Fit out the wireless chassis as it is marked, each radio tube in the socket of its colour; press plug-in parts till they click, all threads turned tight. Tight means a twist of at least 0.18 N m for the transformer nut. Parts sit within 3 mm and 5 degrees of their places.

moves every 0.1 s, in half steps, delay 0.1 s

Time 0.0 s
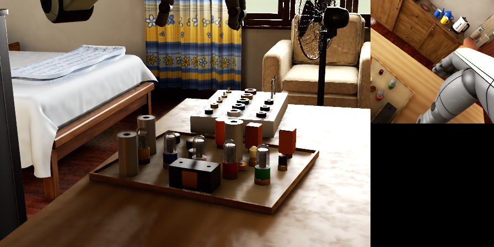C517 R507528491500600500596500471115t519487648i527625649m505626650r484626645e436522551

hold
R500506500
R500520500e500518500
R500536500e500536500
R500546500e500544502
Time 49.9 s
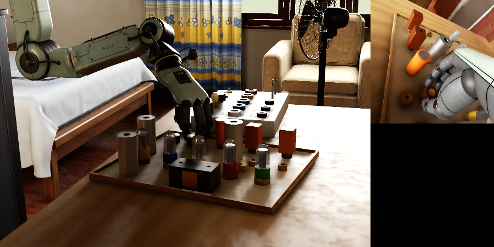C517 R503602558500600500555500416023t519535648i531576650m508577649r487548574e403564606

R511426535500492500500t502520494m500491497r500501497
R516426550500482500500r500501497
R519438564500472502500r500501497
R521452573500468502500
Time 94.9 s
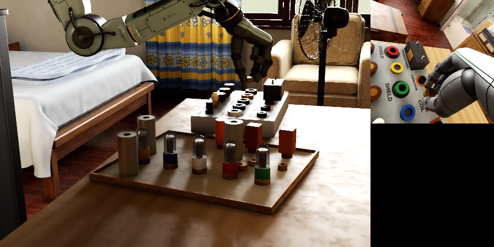C517 R543578612501600500587500550016t520538648i531573650m508572650r487552567e438548603

R519498525502466500500
R519496525502466500500
R521496524500464500500
R519498525500464500500
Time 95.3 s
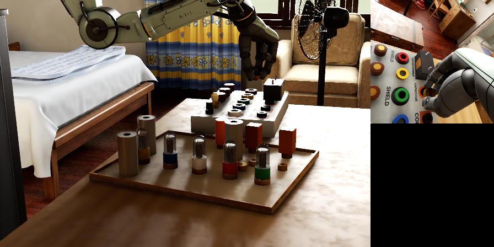C517 R547578617501600500570500572016t520538648i531573650m508572650r487552567e447543602

R519498525500464500500
R520496527500464500500
R522496526502466500500
R521498524502466500500
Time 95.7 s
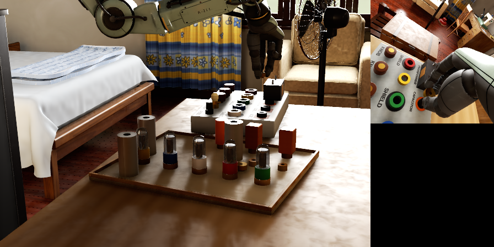C517 R552577623501600500546500589016t520538648i531573650m508572650r487552567e458536602

R519500523500464500500
R519498525500464500500
R522498526500466500500
R521500524500468500500
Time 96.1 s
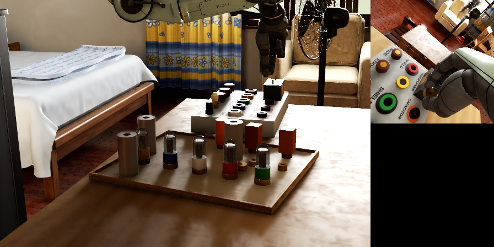C517 R556577629500600500520500598016t520538648i531573650m508572650r487552567e469526603

R521502524500472500500
R519504525500478500500
R514510518500488500500
R508514511
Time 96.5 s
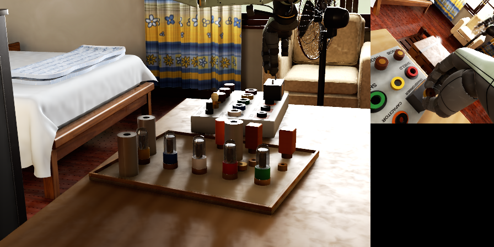C517 R561578634500600500499500600016t520538648i531573650m508572650r487552567e481511606

hold
hold
hold
R500502500
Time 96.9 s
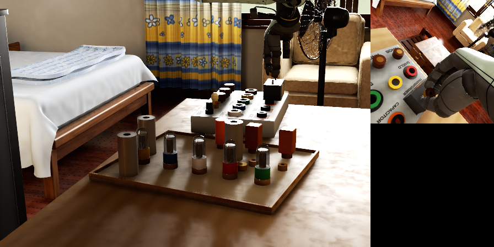C517 R562580636500600500497500600016t520538648i531573650m508572650r487552567e484507607

hold
hold
R498502500
R496506499502500498500
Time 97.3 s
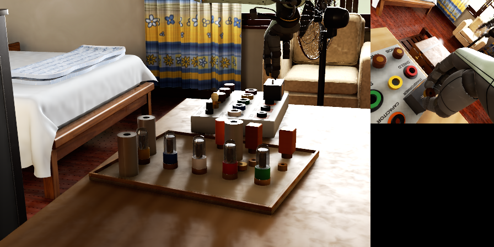C517 R562580636500600500497500600016t520538648i531573650m508572650r487552567e484507606

R496508499
R500508498
R500508500
R500508500
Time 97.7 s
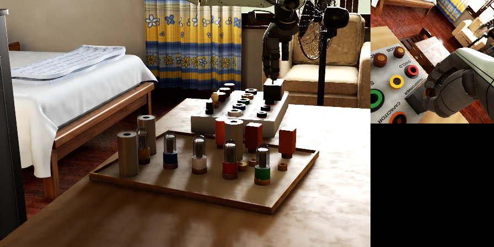C517 R562582635501600501497499600016t520538648i531573650m508572650r487552567e483509606

hold
R500500500
hold
hold
R500502502498500500500
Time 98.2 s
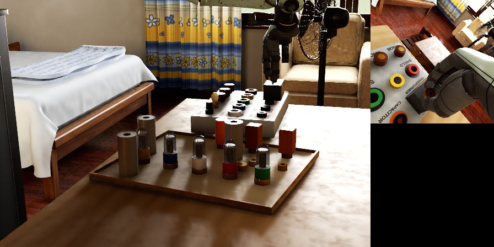C517 R562583635501600501497499600016t520538648i531573650m508572650r487552567e483508606

R500506502t501513497i498493498m500494498
R500508502t501513496
R500506502500502500500
R500504502500514500500t500511497i499495498m500495498
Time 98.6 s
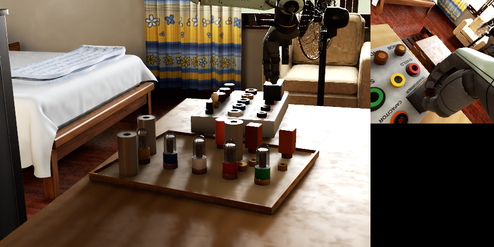C517 R562584636501600500498500600016t520537649i530572650m508572650r487552567e484507607

R500502502500526500500t501513496i499494498
R500502502500530500500t501514496
R500502502500532500500
R500502500500538500500
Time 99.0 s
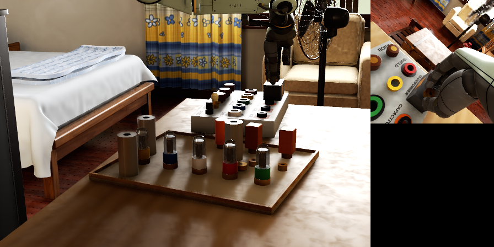C517 R562584636500600500516500599016t520537648i530572649m508572649r487552567e477516606

R500502502500548500500
R500502502500556500500
R500502502500564498500
R500502502500568498500
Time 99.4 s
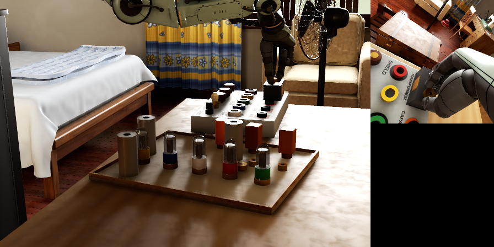C517 R562584636500600500552500585016t520537648i530572649m508572649r487552567e466529607

R500502502500568500500
R500502502500568500500
R500500502500566498500
R500500502500562498500
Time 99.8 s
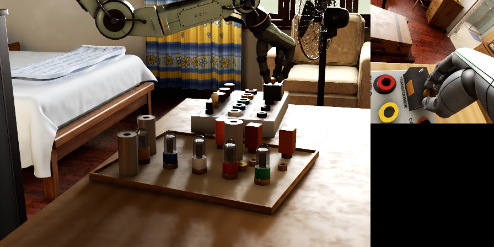C517 R562584636500600500587500548016t519537648i530572649m508572650r487552567e454539611

R500502502500562500500
R500502502498562500500
R500500502498562500500
R500500500498564500500
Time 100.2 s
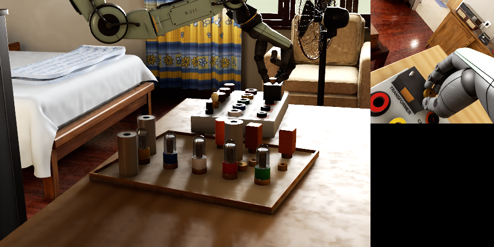C517 R562584636500600500600500503016t519537648i530572649m508572650r487552567e448542616

R500502500498566498500
R500502500498568498500
R500500500500568500500
R500502500500570500500
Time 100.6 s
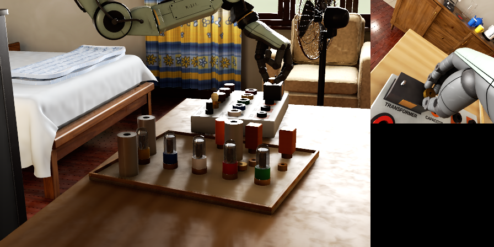C517 R562584636500600500589500455016t519538648i530572649m508572650r487552567e450541622

R500502500498572500500
R500500502498572502500
R500500500498570502500
R500502500498562500500
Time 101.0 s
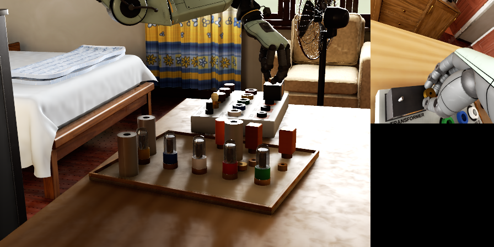C517 R562584636500600500553500415016t519538648i530572649m508573650r487552567e459532630

R500500500500554500500
R500500500500546502500
R500500500500530502500
hold
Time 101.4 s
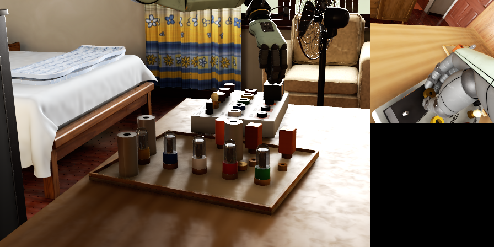C517 R562584636500600500518500402016t519538648i530572649m508573650r487552567e471519636

hold
R500502498t503511497i499495498
R500502498500496500500t501504499i500498499m500498499
R500504498500480500500t499500500i500501500m500501500
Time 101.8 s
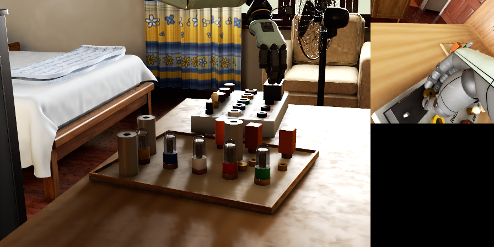C517 R562584636500600500516500401016t519538648i530573649m508572650r487552567e473516636

R500504498500460500500t499500500
R498502498500448500500t499499500i500501500m500501500
R498502498500440500500i500501500m500501500
R500502498500434500500t500498500i500502500m500503500
